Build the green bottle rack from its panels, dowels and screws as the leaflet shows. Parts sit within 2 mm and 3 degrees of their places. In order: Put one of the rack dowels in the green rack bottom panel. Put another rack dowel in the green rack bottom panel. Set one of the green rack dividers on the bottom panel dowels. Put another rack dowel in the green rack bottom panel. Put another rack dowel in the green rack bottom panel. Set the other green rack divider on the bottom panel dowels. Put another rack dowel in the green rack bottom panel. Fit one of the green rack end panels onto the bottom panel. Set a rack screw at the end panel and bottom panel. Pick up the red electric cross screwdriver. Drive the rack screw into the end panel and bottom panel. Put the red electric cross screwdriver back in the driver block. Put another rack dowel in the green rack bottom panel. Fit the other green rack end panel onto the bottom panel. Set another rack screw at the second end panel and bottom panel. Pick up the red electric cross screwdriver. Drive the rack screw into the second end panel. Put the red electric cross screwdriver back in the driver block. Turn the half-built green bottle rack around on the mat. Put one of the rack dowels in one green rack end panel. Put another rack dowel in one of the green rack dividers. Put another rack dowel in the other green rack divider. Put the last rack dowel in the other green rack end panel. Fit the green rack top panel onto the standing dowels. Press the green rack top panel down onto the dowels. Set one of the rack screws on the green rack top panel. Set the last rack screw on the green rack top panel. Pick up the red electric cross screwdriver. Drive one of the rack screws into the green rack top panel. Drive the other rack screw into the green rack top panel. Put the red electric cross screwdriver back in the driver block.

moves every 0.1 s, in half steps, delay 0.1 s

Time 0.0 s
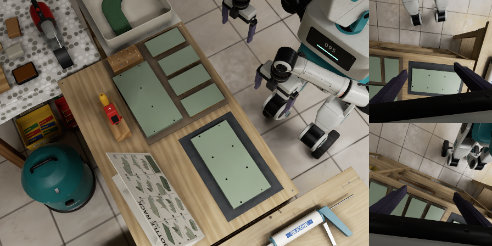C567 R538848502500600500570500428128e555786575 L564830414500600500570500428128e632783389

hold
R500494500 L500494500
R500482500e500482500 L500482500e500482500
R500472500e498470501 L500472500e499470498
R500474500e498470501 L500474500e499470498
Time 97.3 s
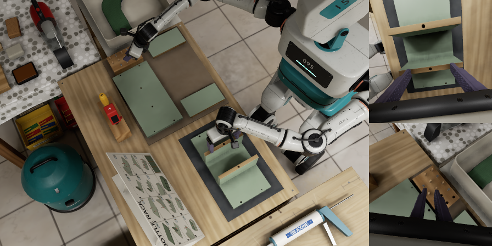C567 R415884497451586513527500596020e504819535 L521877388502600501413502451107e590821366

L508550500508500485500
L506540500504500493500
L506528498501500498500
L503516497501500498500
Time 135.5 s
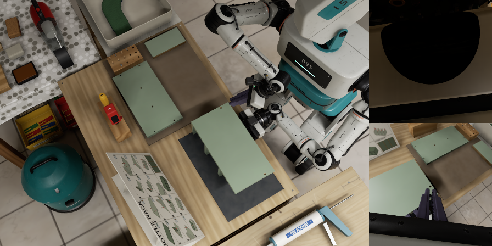C567 R530861426444582512519499598006e516779466 L519891396413500451549500413016e619873369

R453514510
R445522512
R451524510498500501500
R471520507
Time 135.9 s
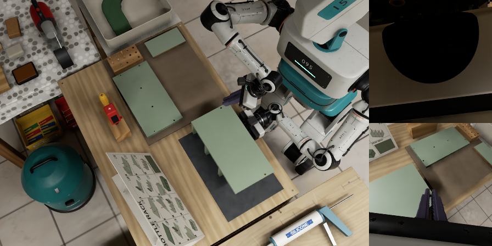C567 R521864427444582512519499598006e512782472 L519891396413500451549500413016e619873368

R492516502
R502516499
R502516499
R500510500
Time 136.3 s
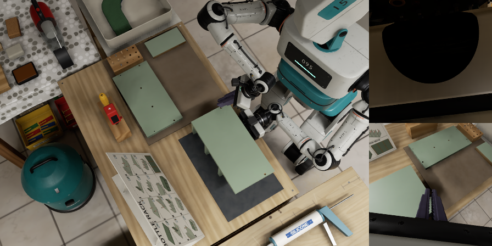C567 R518868428444582511519500598006e510784473 L519891396413500451549500413016e619873369

hold
hold
hold
R500506500
R500514500
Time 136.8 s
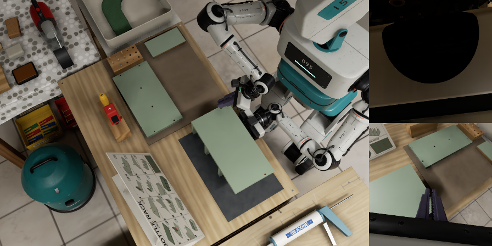C567 R518870428444582511519500598006e510785473 L519891396413500451549500413016e619873368

R500516500
R500512500
R502506499
hold
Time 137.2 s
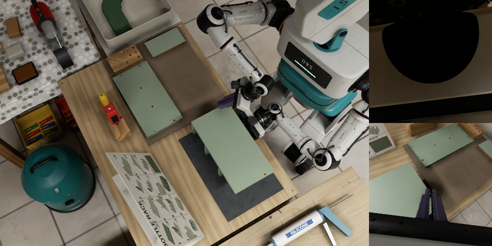C567 R518872428443582511519500598006e509787472 L519891396413500451549500413016e619873368

hold
R500506500499500498516
hold
hold
hold
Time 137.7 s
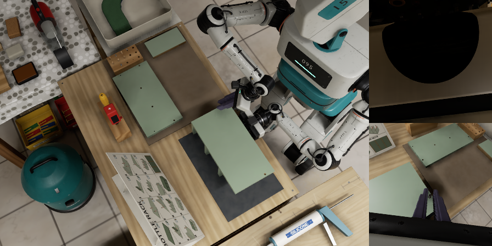C567 R518873428444582511519500598022e510787471 L519891396413500451549500413016e619873368

hold
hold
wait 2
R498478501
R489460499501496502500e504474520
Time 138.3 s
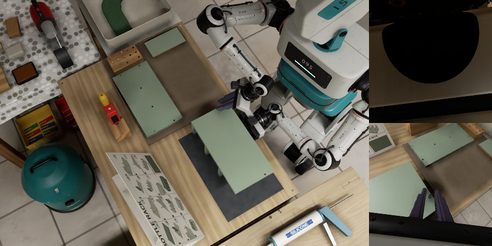C567 R518873428444582511519500598022e509787472 L519891396413500451549500413016e619873368

R451466498500490506500e495480539
R409484496500482513508e480496558
R382494495498476515500e475506570
R375496493496474516520e477510576
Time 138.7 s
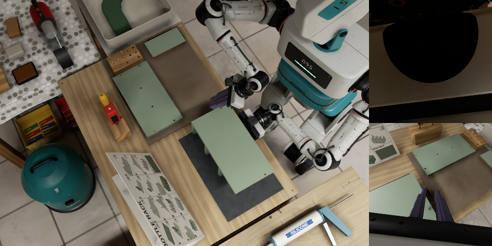C567 R507867428439579506512501599022e508784480 L519891396413500451549500413016e619873368

R375496493497474518500e480514575
R375496493497474518519e482524572
R372496492497474518500e479542575
R373498494497474518511e479554577
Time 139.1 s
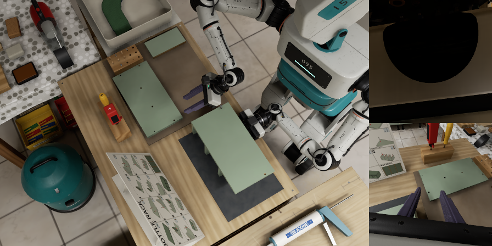C567 R480866426431572492492503600054e503787496 L519891396413500451549500413016e619873368

R375496493497474518500e484562574
R375496493495474518503e492554563
R375496493495474518500
R377496493497474518500e497540540
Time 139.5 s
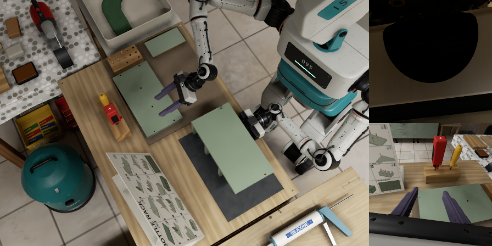C567 R452866425425563477473503596068e500799511 L519891396413500451549500413016e619873368

R383496493497474518500e497538526
R394498494496476516500e498528515
R421496494497482511500e499516504
R449498496498488507500e498514501
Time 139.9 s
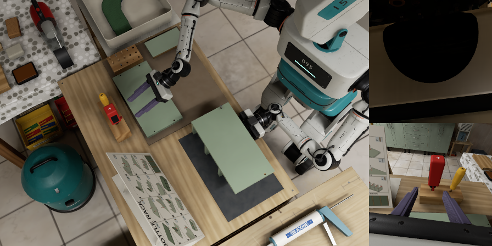C567 R426865423424553462455501590068e499806517 L519891396413500451549500413016e619873368

R476496497499494504500e497508497
Re499500498
hold
hold
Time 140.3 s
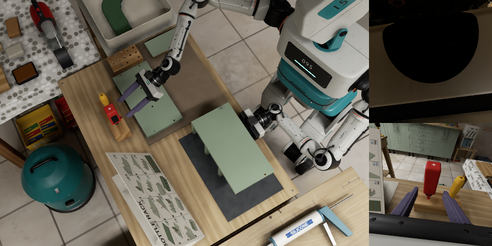C567 R419865423425550457451500587068e499807517 L519891396413500451549500413016e619873368

R484512488
R466524477
R454532472
R452532472
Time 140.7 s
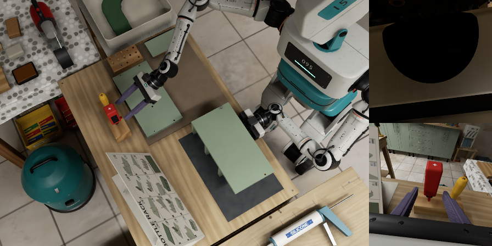C567 R416867420425550457451500587068e498808512 L519891396413500451549500413016e619873368

R457528475
R465522479
R480512489
hold
